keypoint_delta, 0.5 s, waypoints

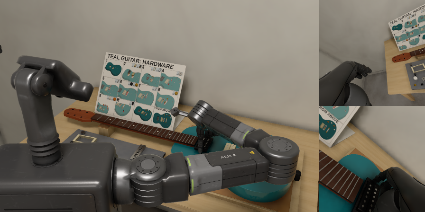R 155 750 989, 1 100 2, 41 -2 91, 60, tips 14 -4 125, 15 97 126, 7 45 63, -10 43 56, -22 42 51. L -527 357 920, 1 100 1, -1 1 -100, 96, tips 15 12 123, 21 -106 124, 4 -106 125, -13 -107 122, -28 -104 102. Base. Camera 817, -1 51 86, 100 2 0

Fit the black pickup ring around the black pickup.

R500498500498500496502500504t500497500i500502500m500500500r500500500l500500500 L500501502499498497499500497 B500500500
